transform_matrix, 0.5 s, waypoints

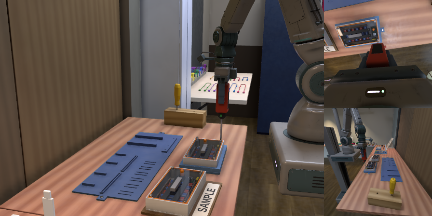R 330 -234 200, 0 0 -100, -14 -99 0, 42. Base. Camera 282 1020 470, 21 -95 -24, -98 -21 0
matrix: 0.991 -0.135 0.004 0.330 -0.135 -0.991 -0.001 -0.234 0.004 0.000 -1.000 0.200; gripper: 0.042
base: 0.000 0.000 0.000

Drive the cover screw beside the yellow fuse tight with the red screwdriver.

matrix: 0.997 -0.079 0.003 0.330 -0.079 -0.997 -0.001 -0.234 0.003 0.000 -1.000 0.210; gripper: 0.031
